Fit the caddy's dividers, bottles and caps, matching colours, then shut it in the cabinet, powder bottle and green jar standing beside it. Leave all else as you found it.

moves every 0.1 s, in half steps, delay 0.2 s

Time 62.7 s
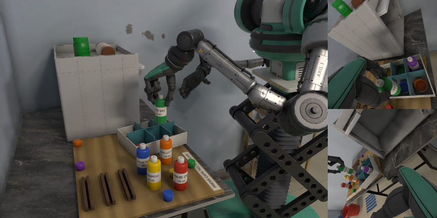C522 R535578513512520403407537496096t515488623i521606624m504606625r487607622l472604602e637554559 L497567437501600499581498441028t515474624i524431625m506431625r490457556l478458551e581556384

L451518576
L470532547
L489540519
L500530503
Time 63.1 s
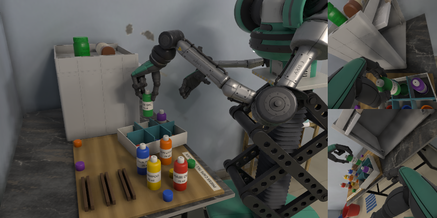C522 R535578513512520403407537496096t515488623i521606624m504606625r487607622l472604602e637554559 L486569454501600499581498441028t515474624i524431625m506431625r490457556l478458551e568556397

L503512500
hold
hold
L498518499
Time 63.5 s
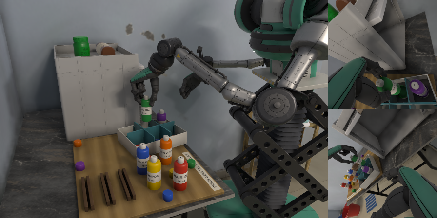C522 R535578513512520403407537496096t515488623i521606624m504606625r487607622l472604602e637554559 L485574454501600499581499441028t515474624i524431625m506431625r490457556l478458551e569558398

L500538497501500498500
L501552498
L500552500503500500500
L500546500
